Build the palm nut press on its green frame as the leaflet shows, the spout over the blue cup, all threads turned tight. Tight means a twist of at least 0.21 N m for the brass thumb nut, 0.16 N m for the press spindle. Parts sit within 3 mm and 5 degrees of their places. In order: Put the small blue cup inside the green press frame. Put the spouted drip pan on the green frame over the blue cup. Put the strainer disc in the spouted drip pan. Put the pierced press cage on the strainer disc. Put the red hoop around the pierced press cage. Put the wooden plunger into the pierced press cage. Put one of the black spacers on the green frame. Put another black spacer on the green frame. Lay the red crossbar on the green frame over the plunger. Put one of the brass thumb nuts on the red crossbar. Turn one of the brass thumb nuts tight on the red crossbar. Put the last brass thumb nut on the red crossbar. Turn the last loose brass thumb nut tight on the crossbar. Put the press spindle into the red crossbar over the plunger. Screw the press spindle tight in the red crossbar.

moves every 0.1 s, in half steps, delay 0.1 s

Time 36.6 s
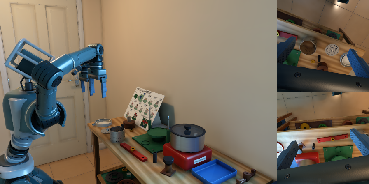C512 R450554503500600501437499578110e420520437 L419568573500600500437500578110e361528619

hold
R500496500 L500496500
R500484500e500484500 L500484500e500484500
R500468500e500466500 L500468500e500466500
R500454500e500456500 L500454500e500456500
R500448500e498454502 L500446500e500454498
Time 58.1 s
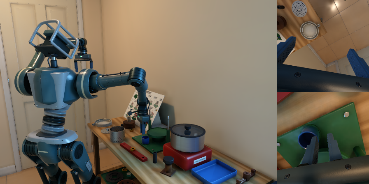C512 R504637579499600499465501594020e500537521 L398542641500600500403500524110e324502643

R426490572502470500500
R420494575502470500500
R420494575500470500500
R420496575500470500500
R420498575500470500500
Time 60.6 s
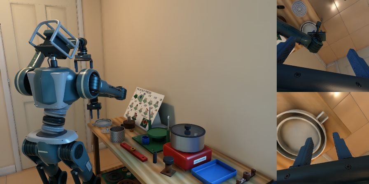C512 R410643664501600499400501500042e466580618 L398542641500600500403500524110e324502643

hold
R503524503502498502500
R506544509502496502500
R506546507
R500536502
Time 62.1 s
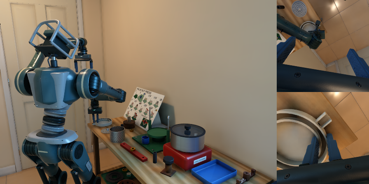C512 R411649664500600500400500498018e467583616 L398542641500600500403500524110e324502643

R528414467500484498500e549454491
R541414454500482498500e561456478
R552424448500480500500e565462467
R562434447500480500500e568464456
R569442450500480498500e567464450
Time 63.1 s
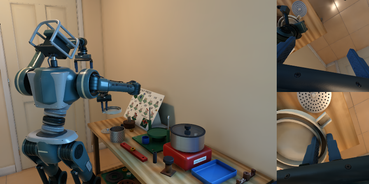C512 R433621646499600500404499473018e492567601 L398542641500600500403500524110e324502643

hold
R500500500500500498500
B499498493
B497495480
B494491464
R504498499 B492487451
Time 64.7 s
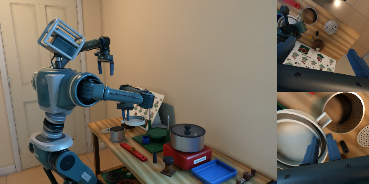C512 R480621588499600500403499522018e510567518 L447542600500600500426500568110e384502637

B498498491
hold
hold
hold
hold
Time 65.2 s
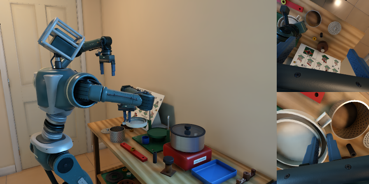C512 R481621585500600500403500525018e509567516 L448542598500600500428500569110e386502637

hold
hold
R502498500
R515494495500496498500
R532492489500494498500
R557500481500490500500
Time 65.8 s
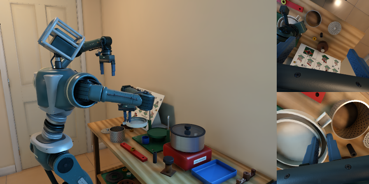C512 R484621584500600500403500523018e510567514 L449542598500600500428500569110e386502637

R581512476500486500500
R595522475500482500500
R596524481500482498500
R594518492498482498500
R586512502498484498500
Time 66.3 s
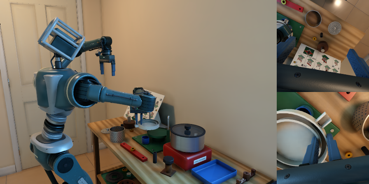C512 R506625578499600500400499509018e510566504 L449542598500600500428500569110e386502637

R564512511500488498500
R536512515502492498500
R515508511
R505502505500498498500
hold
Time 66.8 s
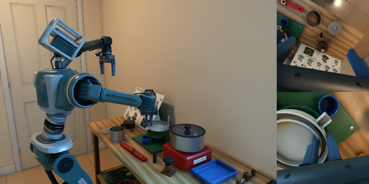C512 R518628580499600500400499501018e510567507 L449542598500600500428500569110e386502637

hold
R499518496502496498500
R499536494502492498500
R499534494
R500520498
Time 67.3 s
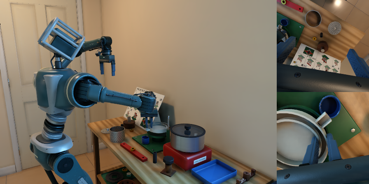C512 R518633579500600500400500497018e510569506 L449542598500600500428500569110e386502637

R500512500
R500510500
R500510500
R500510500
hold
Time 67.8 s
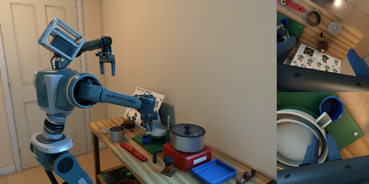C512 R518637579500600500400500497018e509570506 L449542598500600500428500569110e386502637

hold
hold
R500502500500498500514
hold
hold
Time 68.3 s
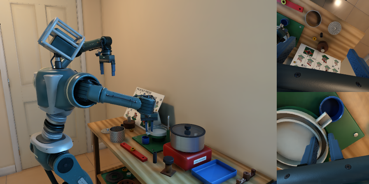C512 R518637579500600500400500496032e509570506 L449542598500600500428500569110e386502637

hold
R500488500e503486497
R500468500
R490456508500502500500
R470454523500504500500
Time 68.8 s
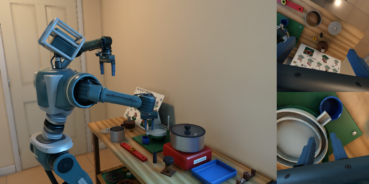C512 R517632580500600500400500497032e510567506 L449542598500600500428500569110e386502637

R445464541500506500500
R425476551500508500500
R412490556500508500500
R408498557500510500500
R406506557500510502506e483510573
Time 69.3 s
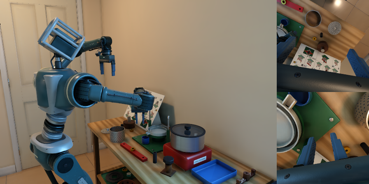C512 R498626593500600500400500504032e509568520 L449542598500600500428500569110e386502637

R406510556500510502500
R407514553500510500500
R407518553500510500500
R407520551500510502500
R406524549500510502500
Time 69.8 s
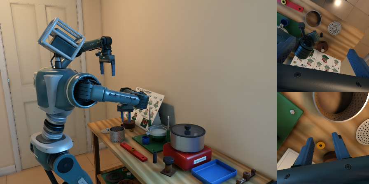C512 R473630608500600500401500513038e501573539 L449542598500600500428500569110e386502637

R408526549500510500500
R406528549500510500500e446516569
R408530547500510502500
R410532546500510502500
R421534540
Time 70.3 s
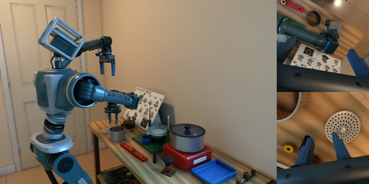C512 R449638621499600499403500523038e485579557 L449542598500600500428500569110e386502637

R441532529500504500500
R463526518
R483512506
R496502501
hold
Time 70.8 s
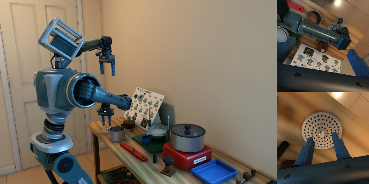C512 R440644625500600499403500524038e478582562 L449542598500600500428500569110e386502637

hold
R507522505
R510542510
R508546507
R503536503
R500524500
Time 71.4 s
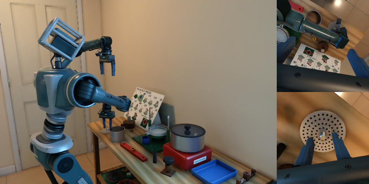C512 R442651626500600498403500524038e475585562 L449542598500600500428500569110e386502637

R500514500500500500462
R500506500
R500502500
hold
R500500500
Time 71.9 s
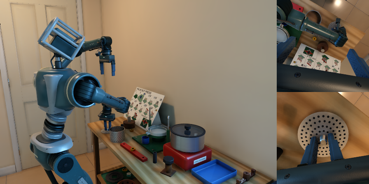C512 R441654626500600498403500524014e475586562 L449542598500600500428500569110e386502637

hold
hold
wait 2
R502476500
R505450497500502500500e522474499
R516426488500508500500e538462494
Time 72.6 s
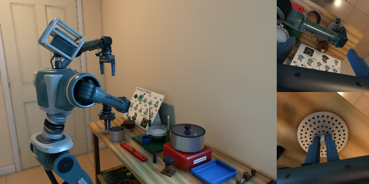C512 R442649626500600499403500525013e477583562 L449542598500600500428500569110e386502637

R528418478500512500500
R546418465500514500500
R560430456500516500500
R571442450500516502500
R576456446498514500500
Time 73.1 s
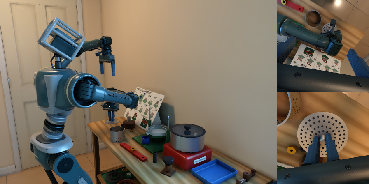C512 R454630617499600500407499537013e491576552 L449542598500600500428500569110e386502637

R584466443498516500500
R586474442498516500500
R588478444500516500500e545482425
R587484448500514500500e539480426
R589488448500514500500e533482425
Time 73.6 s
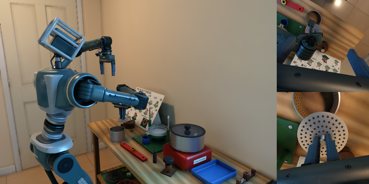C512 R477622601499600500413499550013e504571532 L449542598500600500428500569110e386502637

R591490449498516498500
R594494451498516498500
R596496452500516500500
R594498455500514500500
R599498458500516498500
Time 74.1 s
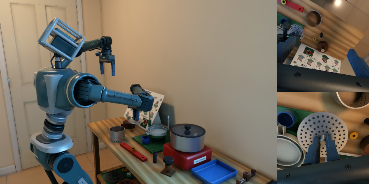C512 R501621588498600500421499562013e509568514 L449542598500600500428500569110e386502637

R597502464500516498500
R599504468500514500500
R597504477498508500500
R595508483498504498500e502488500
R571514495500502498500
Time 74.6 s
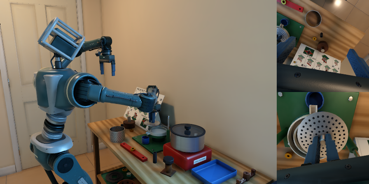C512 R527622580498600499428499569013e510566509 L449542598500600500428500569110e386502637

R546518502
R523514503
hold
hold
hold
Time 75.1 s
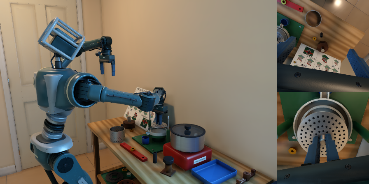C512 R534624580499600500428500570013e510567510 L449542598500600500428500569110e386502637

hold
R498520498498500502500
R498540498
R498538500
R500522500
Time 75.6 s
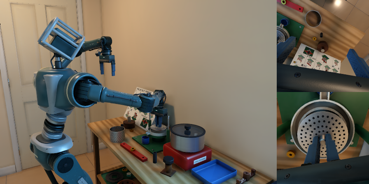C512 R533630580498600499428499570013e509569511 L449542598500600500428500569110e386502637

R500514500
R500514500
R500520500
R500522502500500502500
R500516502
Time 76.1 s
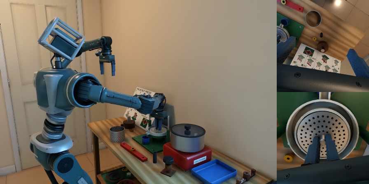C512 R533635580498600499428499570013e509571512 L449542598500600500428500569110e386502637

hold
hold
R498500500500500500515
hold
hold
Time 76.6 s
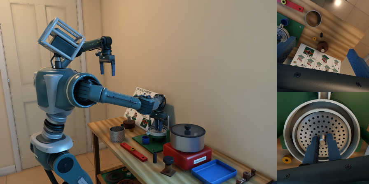C512 R533636581498600499428499570027e509571512 L449542598500600500428500569110e386502637

hold
R502498500
R502480500
R500460500
R490454502500498500500
R474464504500496500500
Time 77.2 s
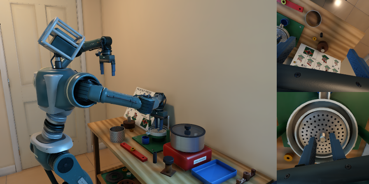C512 R533631580497600499428499569028e509569511 L449542598500600500428500569110e386502637

R448474505500492500500
R422484507500490498500e502496491
R405492506500488500500e502496491
R401494505500488500500
R398498502500488500500
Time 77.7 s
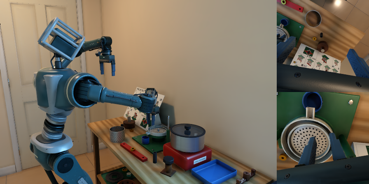C512 R515625582498600499422499563028e510568509 L449542598500600500428500569110e386502637

R398500500500486500500
R400502500500486502500
R398504500500488502500
R401506497500488500500
R409510495500488500500
